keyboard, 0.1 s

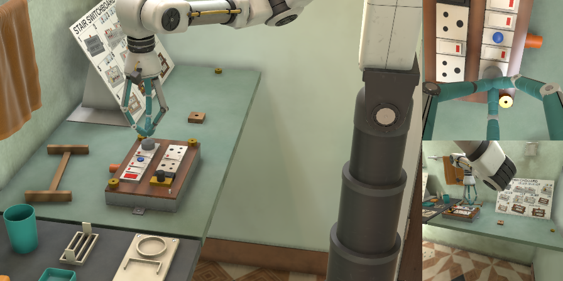R -152 689 1265, 0 100 0, -83 0 56, 0, tips 0 -5 199, 5 2 199, -3 2 199. Base. Camera 779, 0 49 87, 100 1 0

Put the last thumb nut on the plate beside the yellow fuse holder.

> d6 w22 q2 z4 thumb 0 -13 3 index 15 9 4 middle -15 9 4
